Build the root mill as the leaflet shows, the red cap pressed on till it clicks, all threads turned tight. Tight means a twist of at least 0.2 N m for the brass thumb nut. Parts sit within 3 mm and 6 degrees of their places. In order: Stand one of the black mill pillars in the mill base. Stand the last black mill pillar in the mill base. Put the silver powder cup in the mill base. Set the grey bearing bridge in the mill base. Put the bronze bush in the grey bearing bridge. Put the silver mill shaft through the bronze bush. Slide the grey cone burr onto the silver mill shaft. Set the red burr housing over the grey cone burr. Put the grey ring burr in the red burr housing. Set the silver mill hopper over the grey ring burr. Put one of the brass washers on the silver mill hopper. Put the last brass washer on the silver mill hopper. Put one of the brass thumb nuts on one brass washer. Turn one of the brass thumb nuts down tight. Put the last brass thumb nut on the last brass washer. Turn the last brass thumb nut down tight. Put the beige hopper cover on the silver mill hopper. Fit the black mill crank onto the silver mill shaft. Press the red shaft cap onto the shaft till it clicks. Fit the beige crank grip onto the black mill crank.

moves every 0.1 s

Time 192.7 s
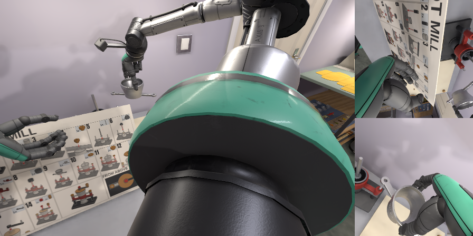C538 R456572397501600501449500586084t515498624i524596626m506597625r490543556l478541551e544502339 L425571326553517583505402517030t515476624i521431626m504431625r488430622l472428609e419549208 E427538

R456477493500481501500e485516515
R455478492500480500500e482521517
R454479491500480500500e478524518
R455484491500481500500e474523517
R456487492501483501500e470513512
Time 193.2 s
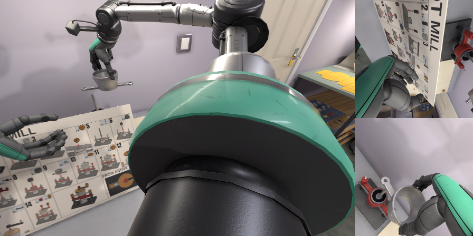C538 R434562393502600501423501564084t515498624i524596626m506597625r490543556l478541551e533512348 L425571325553517583505402517030t515476624i521431626m504431625r488430622l472428609e419549208 E427538

R457495493501486501500e466499506
R458505492500489501500e464491501
R467514493500493502500e472493500
R481522495
R493528498
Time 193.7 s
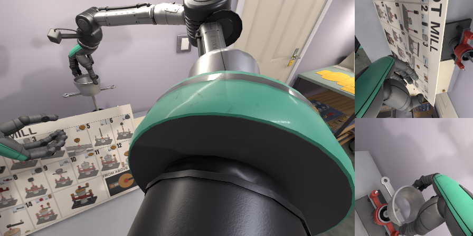C538 R419569391501600501415500553084t515498624i524596626m506597625r490543556l478541551e519511349 L425571326553517583505402517030t515476624i521431626m504431625r488430622l472428609e420549208 E427538

R498530499
R500532499
R500532499
R500527499
R500519499
